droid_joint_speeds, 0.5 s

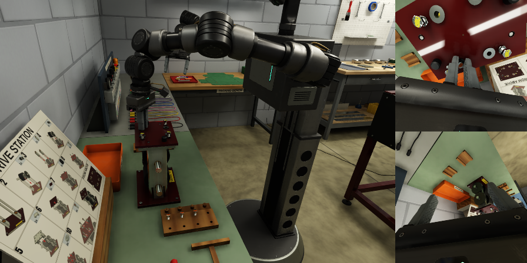R joints 119 70 -99 125 -70 19 95, 454 -333 1123, 25 40 -88, -85 53 0, 100. L joints 107 2 -122 57 -73 31 109, 648 127 1024, 0 0 -100, 58 81 0, 12. Torso joints 765. Camera 667 950 1394, -24 -87 -43, -97 24 4

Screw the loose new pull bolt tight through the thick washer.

[0.00, 0.00, 0.00, 0.00, 0.00, 0.00, 0.00, 0.09, 0.09, -0.05, -0.28, 0.06, 0.27, 0.20, -2.02, 0.93, 0.000]
